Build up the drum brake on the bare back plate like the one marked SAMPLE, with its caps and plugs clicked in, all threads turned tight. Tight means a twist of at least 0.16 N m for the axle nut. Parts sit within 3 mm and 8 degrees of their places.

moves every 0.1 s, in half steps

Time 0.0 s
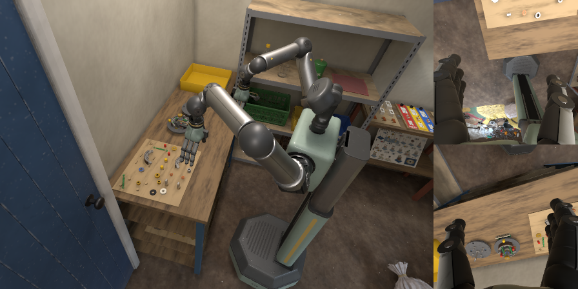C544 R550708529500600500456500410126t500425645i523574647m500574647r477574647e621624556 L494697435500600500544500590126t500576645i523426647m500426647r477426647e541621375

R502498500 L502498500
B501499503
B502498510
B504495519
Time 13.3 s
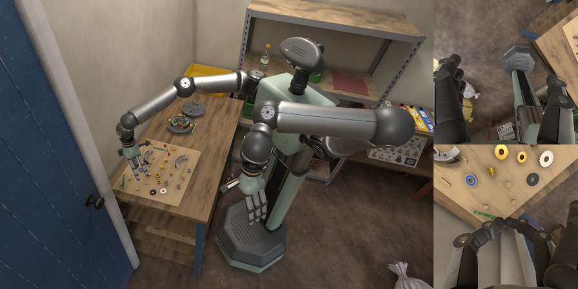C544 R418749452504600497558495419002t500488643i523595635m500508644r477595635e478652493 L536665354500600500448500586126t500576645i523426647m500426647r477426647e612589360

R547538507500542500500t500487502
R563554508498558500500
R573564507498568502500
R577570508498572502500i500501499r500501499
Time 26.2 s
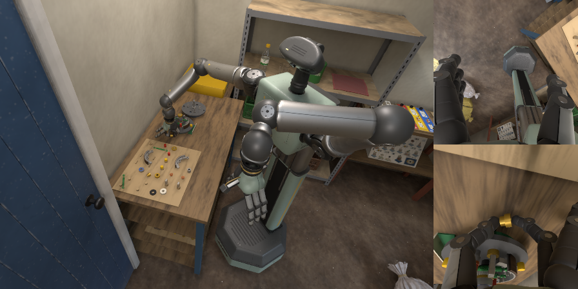C544 R449785554500597522400500498016t500483645i523599633m500517647r477599633e495668572 L536665355500600499448500586126t500576645i523426647m500426647r477426647e612589360

Rt500505500m500495500
Rt500501500m500497500
Rt500504499i500503497m500495498r500503497
Rt500507497i500499500m500491496r500499500
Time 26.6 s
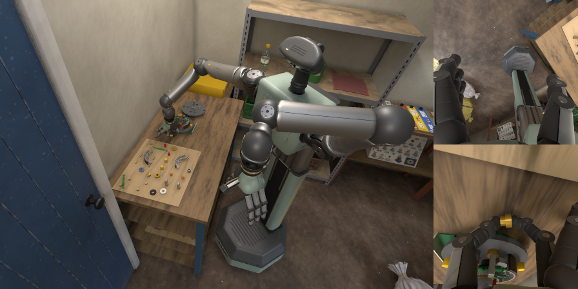C544 R449785554500597522400500498011t500485645i523598633m500514647r477598633e495668572 L536665355500600499448500586126t500576645i523426647m500426647r477426647e612589360

R502496500i500496503r500496503
R502492500t500507498i500495504m500491497r500495504
R502486500t500505499i500497502m500495498r500497502
R502480500t500503499i500501499m500496499r500501499
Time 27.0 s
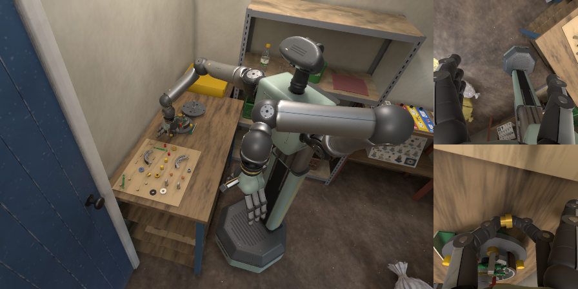C544 R448784554500597522400500498009t500486645i523591638m500513646r477591638e496667572 L536665355500600499448501586126t500576645i523426647m500426647r477426647e612589360

R504480500i500503498r500503498
Ri500505496r500505496
hold
hold
R504496498500498500500
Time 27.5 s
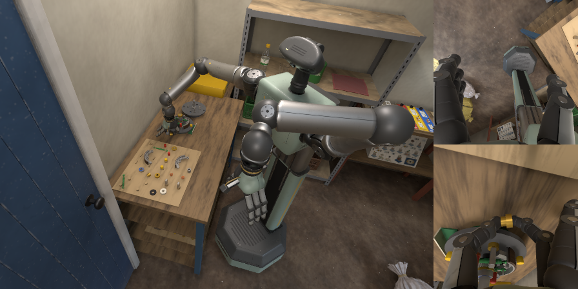C544 R449782554500597522400500498010t500486645i523591639m500514647r477591639e496666573 L536665355500600499448500586126t500576645i523426647m500426647r477426647e612589360

R508492493500496500500
R513482489498490500500
R521474484496482500500
R528464478496474500500
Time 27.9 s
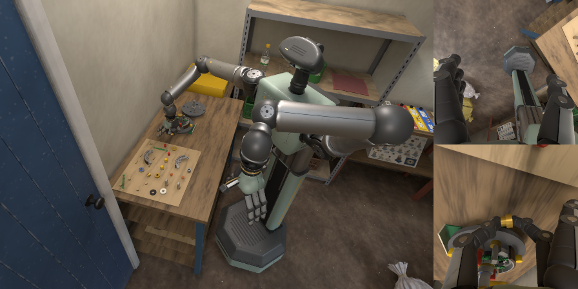C544 R451779552498598521401500490010t500486645i523590639m500514647r477590639e498665576 L536665355500600500448501586126t500576645i523426647m500426647r477426647e612589360

R538456469496468500500
R547456460494460498500
R553458456494452496500
R557468452494450496500
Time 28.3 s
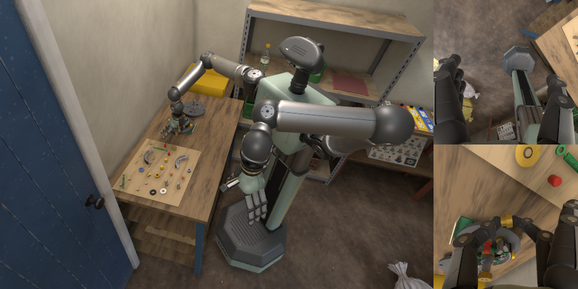C544 R460770543494599515408500460010t500486645i523590639m500514647r477590639e504661582 L536665355500600500448500586126t500576645i523426647m500426647r477426647e612589360

R560478448492450495500
R560488448492448495500t500504499m500493498
R560494448494448494500i500503498m500492497r500503498
R559502450495450492500t500505498i500502499m500491496r500502499
